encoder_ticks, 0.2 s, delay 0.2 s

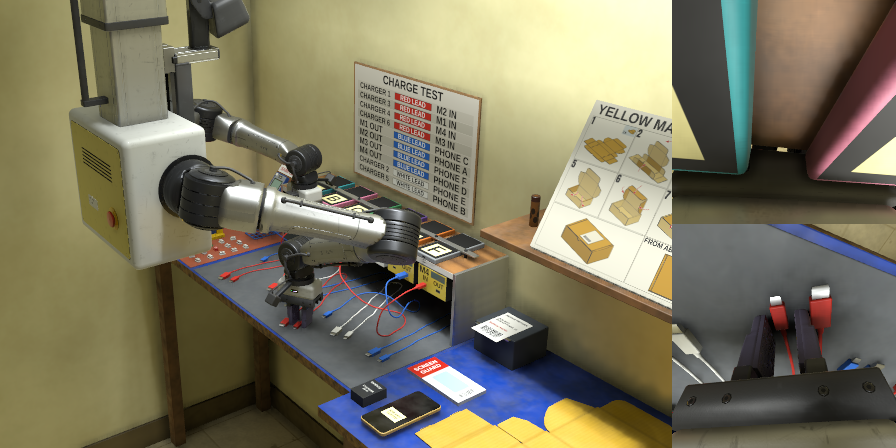R joints 76 35 -120 127 -124 69 -107, 314 -130 835, 0 0 -100, -49 87 0, 23. L joints 82 34 -97 103 -99 80 71, 500 126 951, 0 0 -100, 1 -100 0, 11. Torso joints 379. Camera -679 -1662 1854, 54 75 -39, 81 -58 0
2913,2443,682,3492,637,2830,828,23,2977,2434,942,3221,917,2958,2853,11,379

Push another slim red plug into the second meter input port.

2913,2443,682,3491,637,2830,828,0,2978,2434,942,3222,917,2958,2854,27,379
